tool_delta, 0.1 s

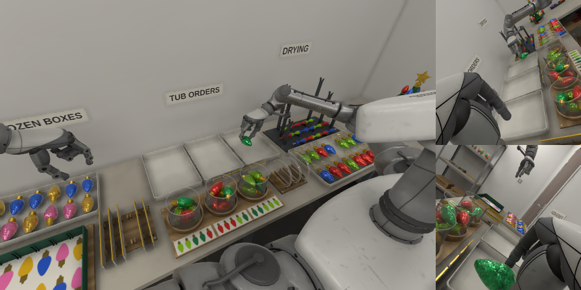R 141 547 752, -34 92 -18, -81 -38 -45, 20, tips 14 26 134, 16 75 135, 7 48 68, -11 46 60. L -358 372 367, 11 99 13, -65 17 -74, 28, tips 14 -21 134, 17 -81 136, 7 -47 80, -11 -44 71. Base. Camera 685, 1 62 78, 100 -2 0

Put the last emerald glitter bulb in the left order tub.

R523558500507500501484t500511497i501489498m500500500r500500500 L500500500t499500500m500500499r500500500 B500500500
